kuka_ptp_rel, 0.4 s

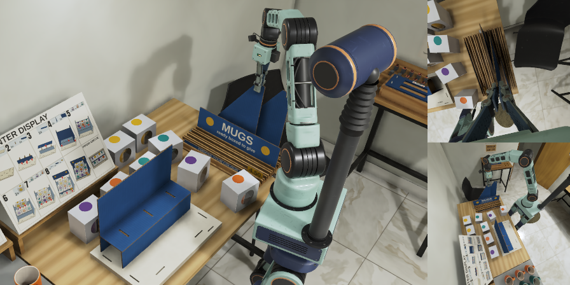R joints 52 28 -9 87 7 67 130, 311 -440 291, 2 5 -100, -23 -97 -5, 3. Torso joints 443. Base. Camera -108 1189 1388, 26 -72 -64, -91 -40 9

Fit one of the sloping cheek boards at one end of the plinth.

PTP_REL {A1 -0.13, A2 -0.87, A3 -0.28, A4 -1.36, A5 -0.11, A6 2.20, A7 0.12}
GRIP(0.0)
